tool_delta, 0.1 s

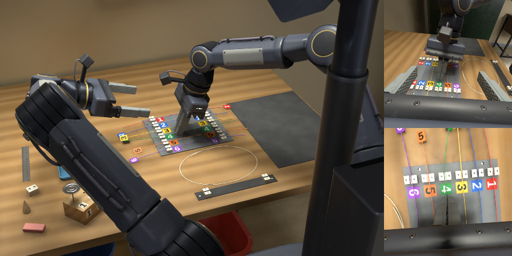R -41 789 1199, -33 94 -1, -32 -10 94, 1. L -139 668 1142, 89 31 33, 35 -1 -94, 110. Base. Camera 807, -1 55 84, 100 1 0

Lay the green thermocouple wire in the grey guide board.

R501501496500503499504 B500500500
